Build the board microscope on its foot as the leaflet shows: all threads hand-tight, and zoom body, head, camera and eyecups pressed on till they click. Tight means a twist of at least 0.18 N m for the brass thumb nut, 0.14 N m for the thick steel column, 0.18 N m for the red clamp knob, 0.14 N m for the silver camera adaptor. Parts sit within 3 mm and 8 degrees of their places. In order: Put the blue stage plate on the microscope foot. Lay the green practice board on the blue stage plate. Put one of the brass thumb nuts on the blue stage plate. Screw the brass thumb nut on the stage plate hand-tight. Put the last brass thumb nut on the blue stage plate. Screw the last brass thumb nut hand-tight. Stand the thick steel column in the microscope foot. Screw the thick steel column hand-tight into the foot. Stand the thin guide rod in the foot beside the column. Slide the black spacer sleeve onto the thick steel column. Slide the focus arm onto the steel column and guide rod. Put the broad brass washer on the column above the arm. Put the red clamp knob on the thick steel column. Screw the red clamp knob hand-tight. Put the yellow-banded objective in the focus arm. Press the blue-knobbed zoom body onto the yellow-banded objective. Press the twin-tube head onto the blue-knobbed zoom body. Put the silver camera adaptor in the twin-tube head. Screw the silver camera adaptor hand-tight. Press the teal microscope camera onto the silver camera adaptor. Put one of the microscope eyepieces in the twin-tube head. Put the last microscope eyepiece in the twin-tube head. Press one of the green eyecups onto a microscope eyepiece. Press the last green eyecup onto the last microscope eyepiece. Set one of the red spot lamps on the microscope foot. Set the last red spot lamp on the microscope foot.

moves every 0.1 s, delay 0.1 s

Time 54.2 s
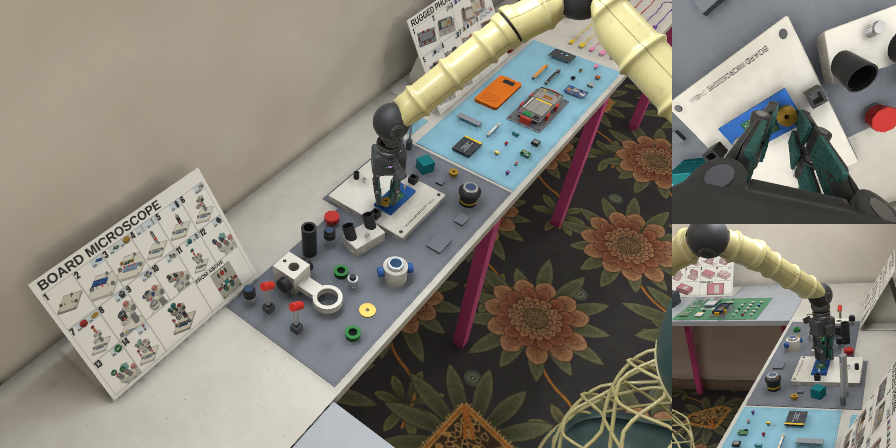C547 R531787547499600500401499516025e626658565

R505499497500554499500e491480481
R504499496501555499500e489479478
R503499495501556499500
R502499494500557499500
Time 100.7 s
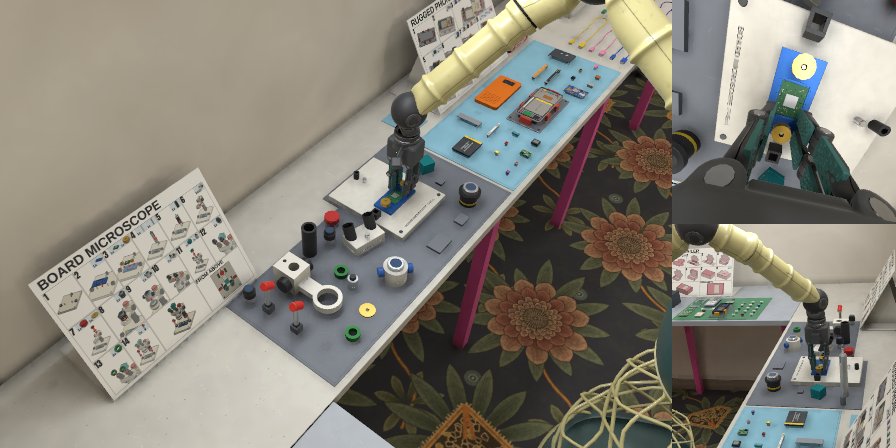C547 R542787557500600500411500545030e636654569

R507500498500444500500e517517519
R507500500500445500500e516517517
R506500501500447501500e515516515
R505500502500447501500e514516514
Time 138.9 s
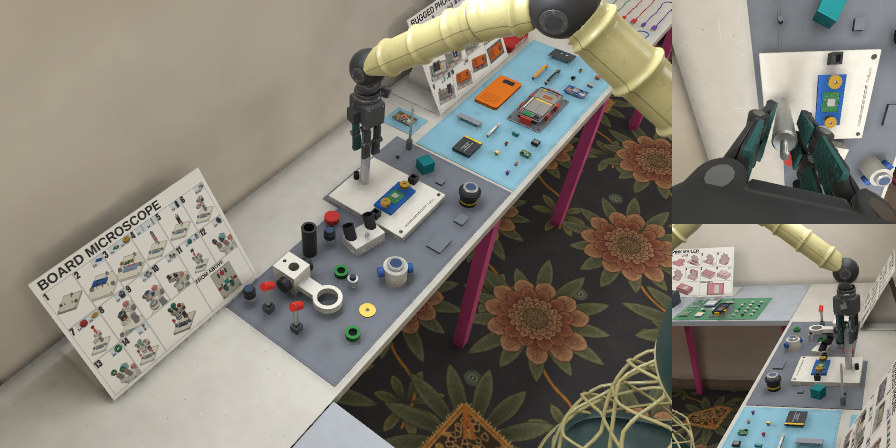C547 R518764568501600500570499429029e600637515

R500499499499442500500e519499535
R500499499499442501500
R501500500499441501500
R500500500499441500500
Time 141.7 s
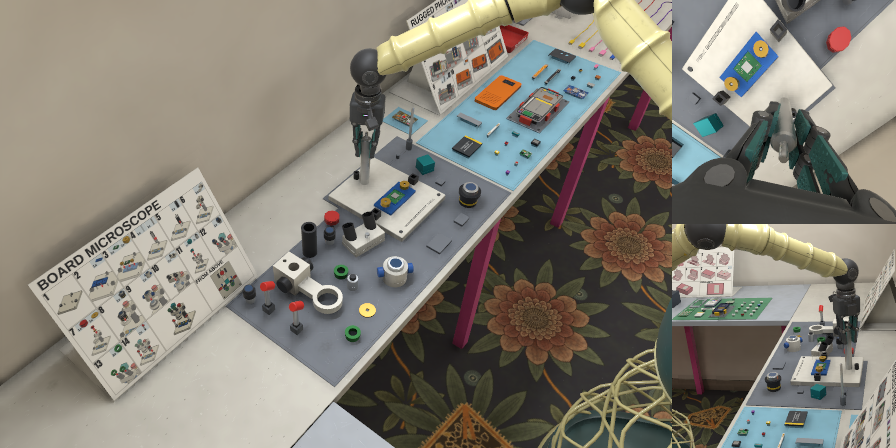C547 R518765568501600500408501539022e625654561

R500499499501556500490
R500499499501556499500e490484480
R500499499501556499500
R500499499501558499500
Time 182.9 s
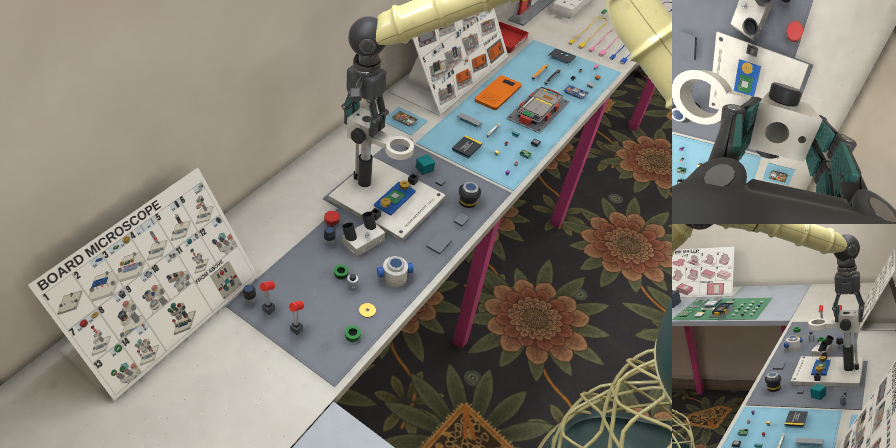C547 R516746569500600500422500562065e627643555

R500503499
R500503499
R500502499
R501501499
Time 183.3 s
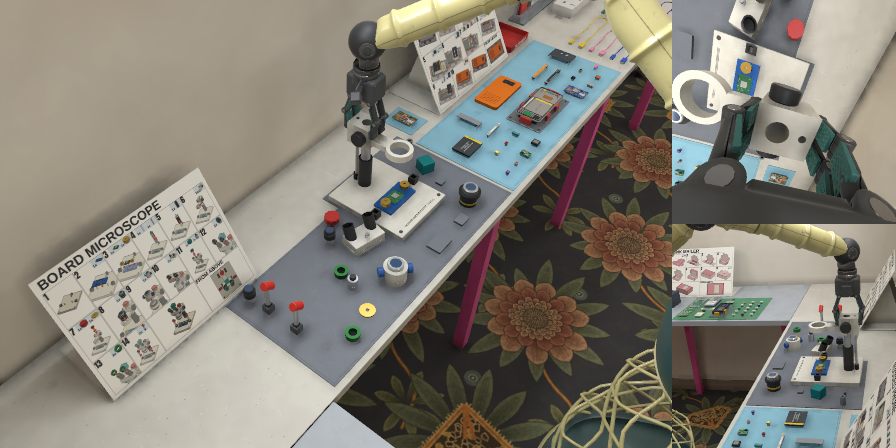C547 R516748569500600500422500562065e626644555

hold
hold
hold
R500510499
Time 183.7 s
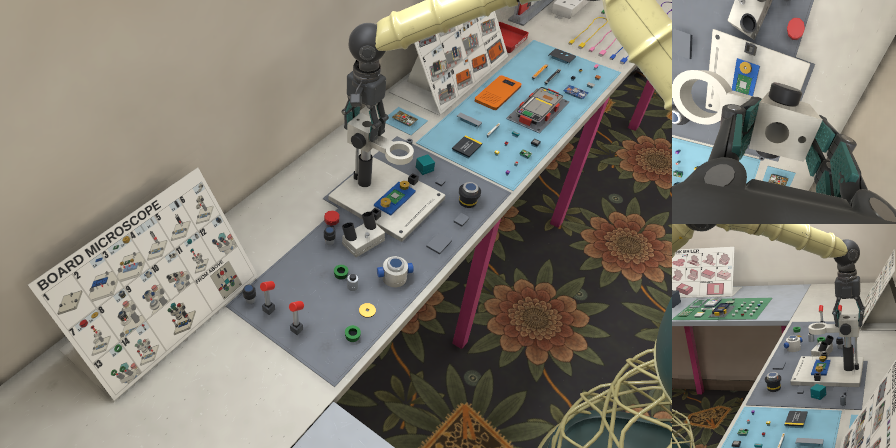C547 R516749569500600500422500562065e626644555

R500523499
R500525499
R500518499
R501509499
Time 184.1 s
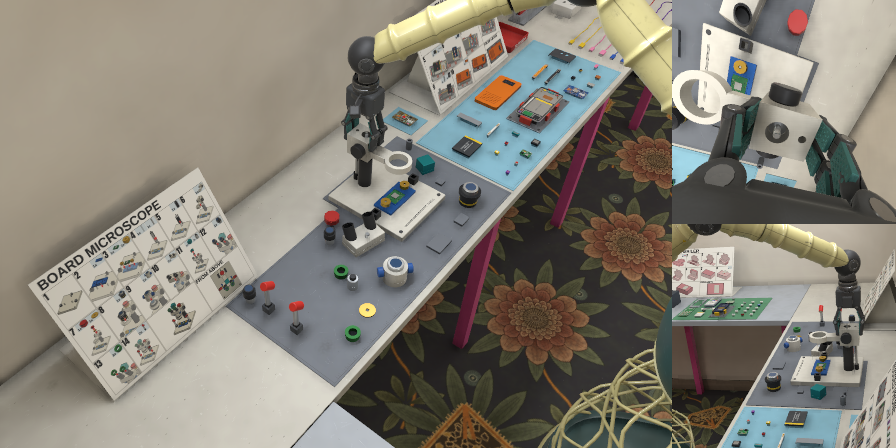C547 R516759569500600500422500562065e623648556

R501505499
R500501499
hold
hold
R500500498500500500514
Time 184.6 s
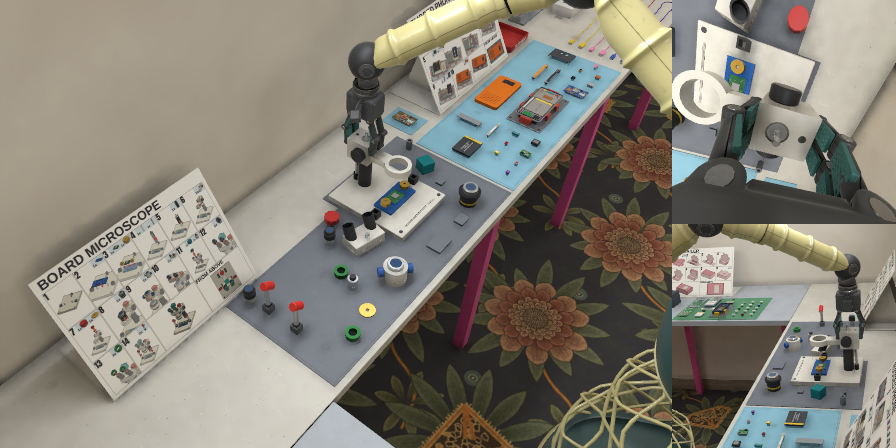C547 R516761569500600500422500562065e623649556

R500500499500500500508
hold
hold
R501492499
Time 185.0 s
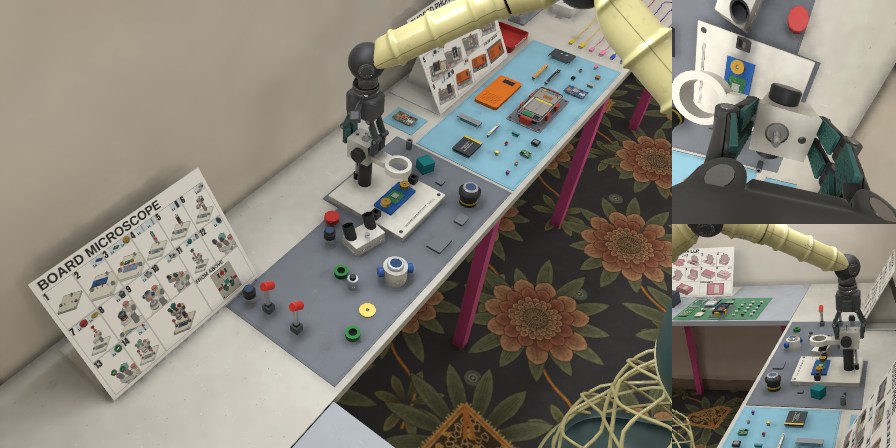C547 R516761569500600500422500562073e623649556

R501477499
R500467490e509486497
R500466474500499500500
R500477460
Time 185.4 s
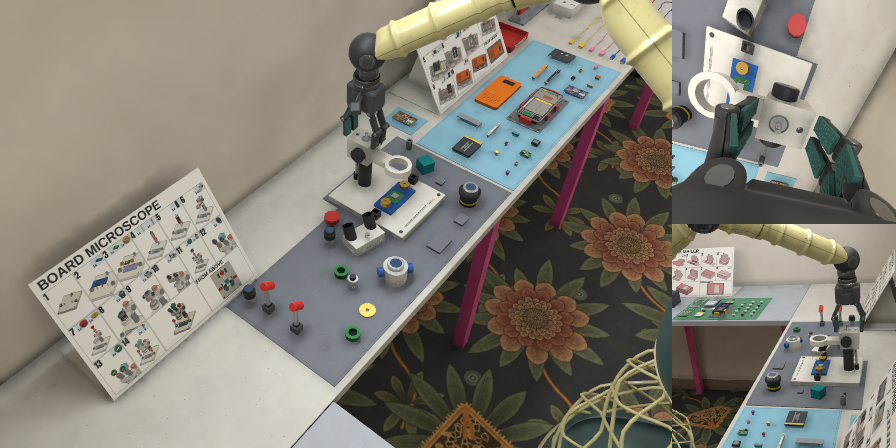C547 R516751566499600500422500562073e626643554

R500492449500499499500
R500508444500498499500
R500517445e487493482
R500521446500499500475e486496482
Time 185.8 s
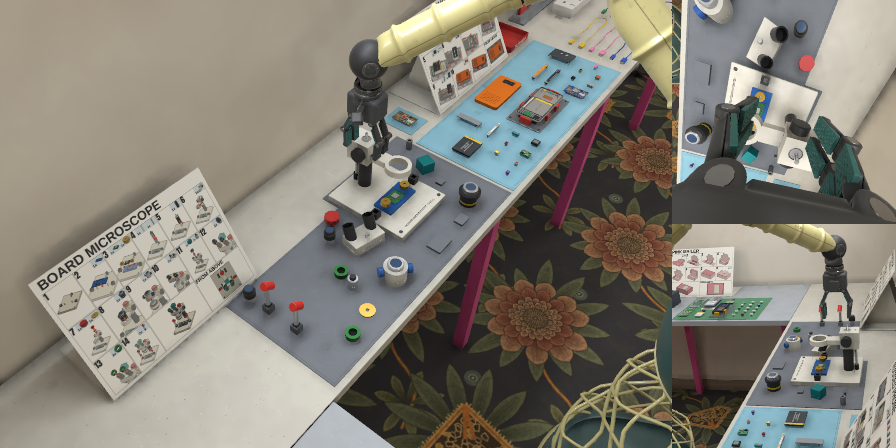C547 R516750544500600500420500560073e622637545

R500522446
R500522445499499500500
R501521444499498500500
R501521445
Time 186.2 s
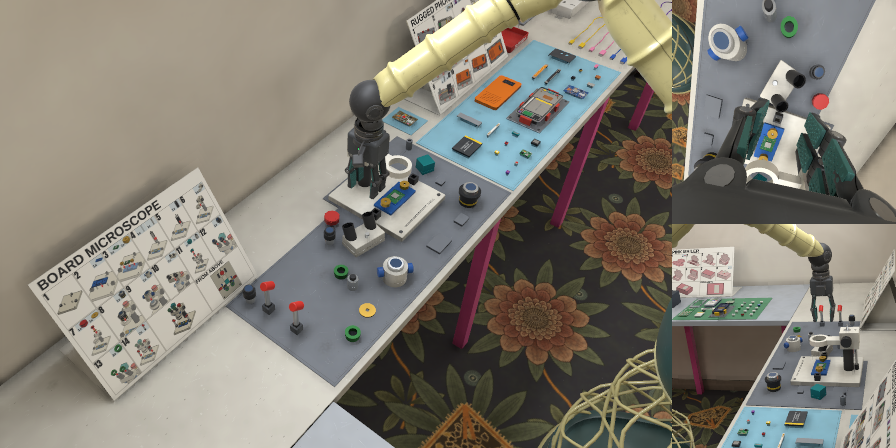C547 R516760520500600500419500559048e614636535

R500522445500499500500e479502474
R500522445500498500500
R501522446
R500521446499499501500
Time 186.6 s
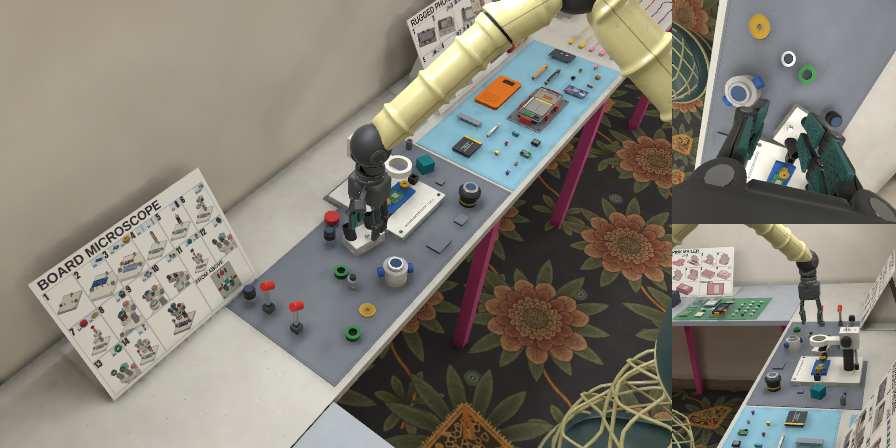C547 R516769496500600501418500557048e604636522

R500521445499499501500
R501522449500499500500
R501521456500499500500
R500520467
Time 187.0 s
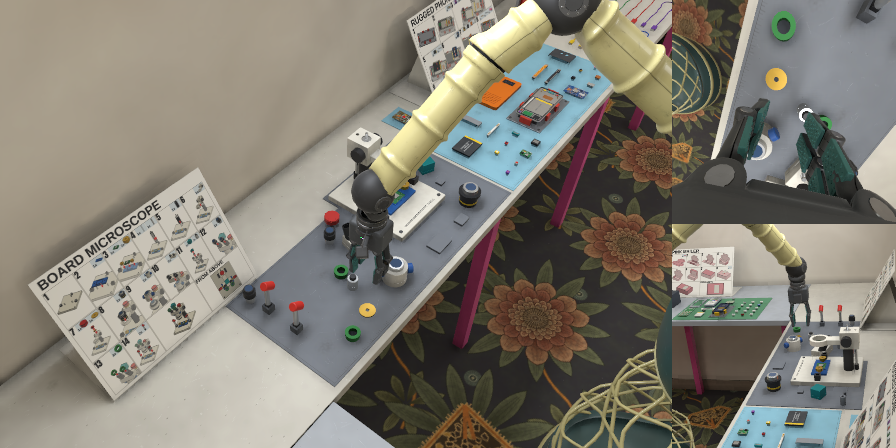C547 R516779474500600501417499556048e595639506

R500521479499499500500e487513489
R500520489e490513496
R501517496e493511498
R501512498e496506498
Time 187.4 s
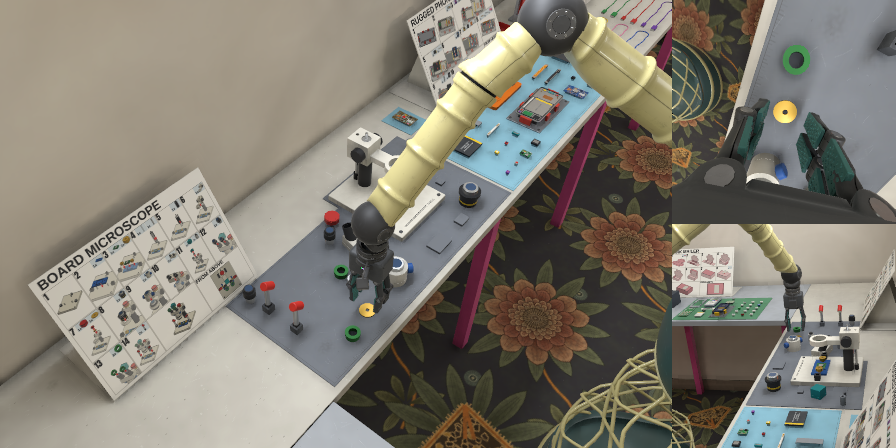C547 R516788466500600500416500555048e591644503

R500507499e497504499
R500504500e498502500
Re500501501
hold
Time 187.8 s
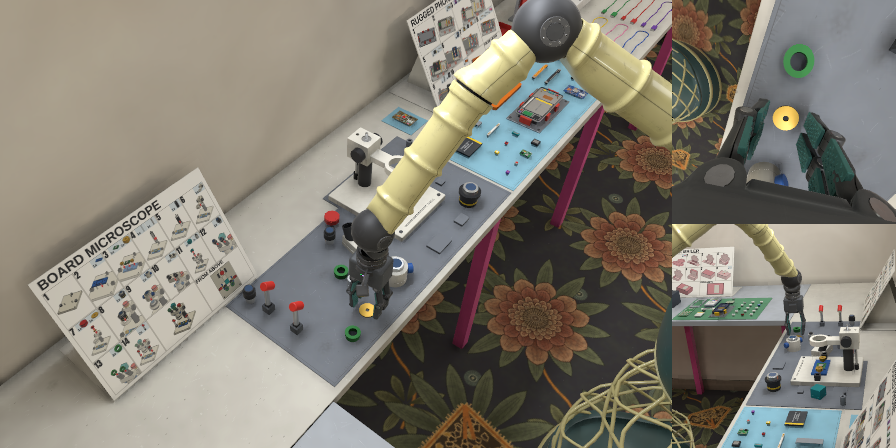C547 R516791465500600500416500555048e590646502

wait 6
R500500500
hold
hold
R499504501
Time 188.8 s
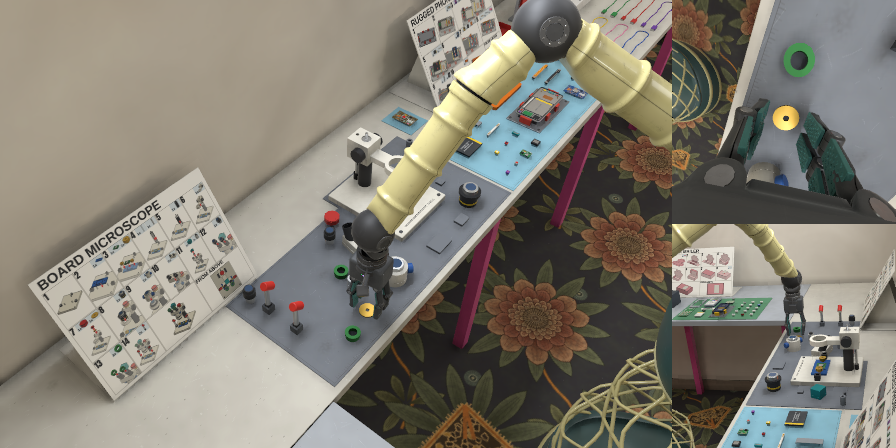C547 R516791466500600500416500555048e590646502

R499508501
R499511500
R499510500
R499507500
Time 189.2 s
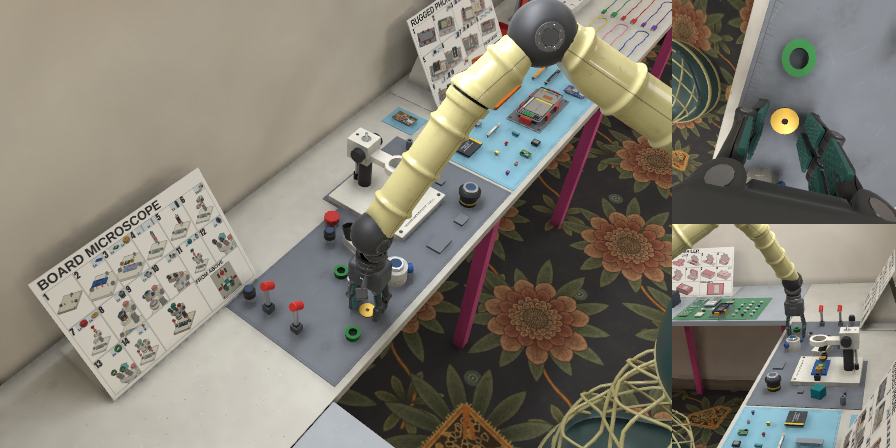C547 R516795466500600500416500555048e588648502

R499504500
R500502500
hold
hold
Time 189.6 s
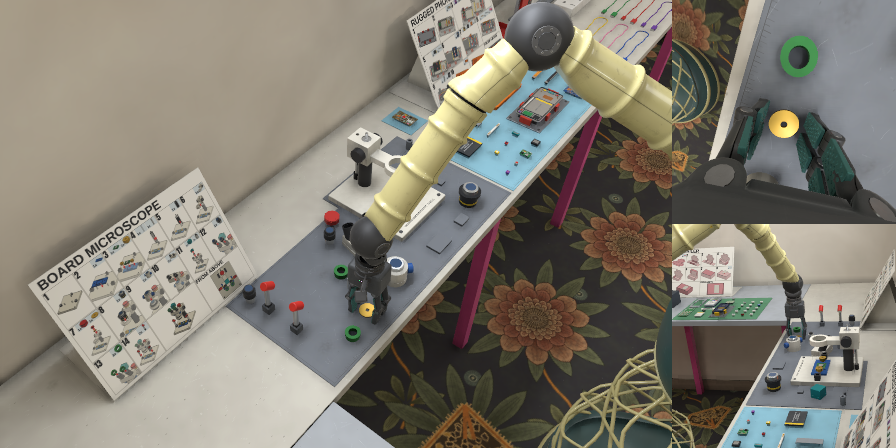C547 R516796466500600500416500555048e587649502

R500500499500500501482
hold
hold
hold
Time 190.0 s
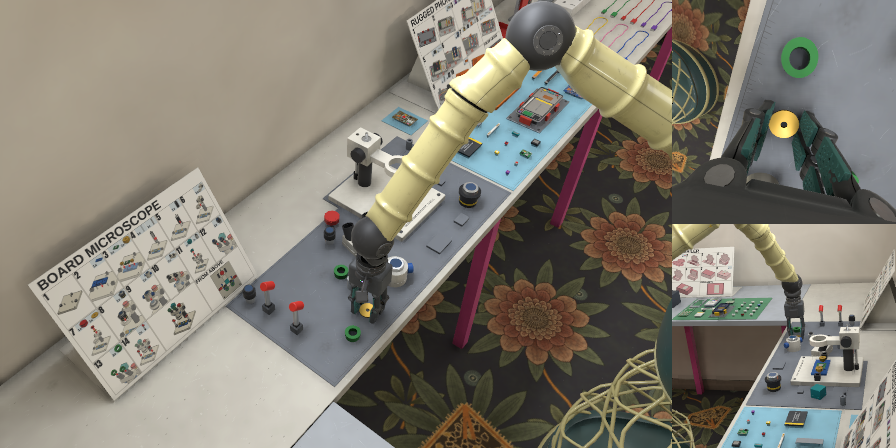C547 R516796466499600500416499555036e587649501

hold
R500500500500500500492
hold
hold
R500497500
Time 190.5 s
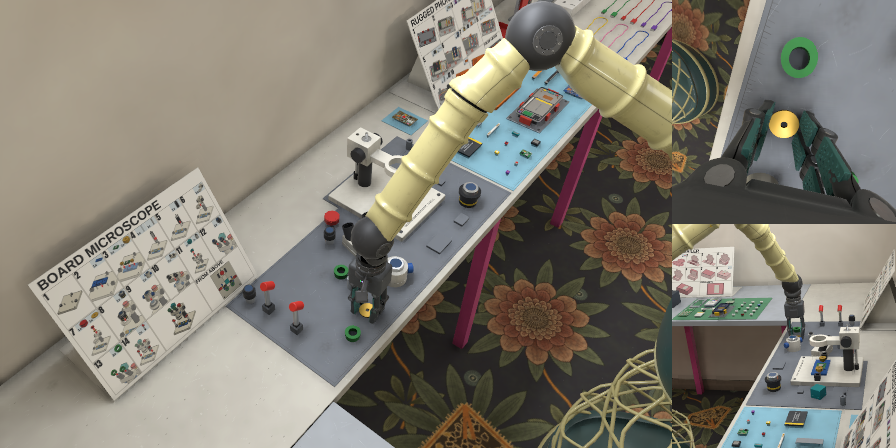C547 R516796466499600500416499555035e587649501

R500491502
R500473508500498500500
R500457518500495500500
R501457533500491500500
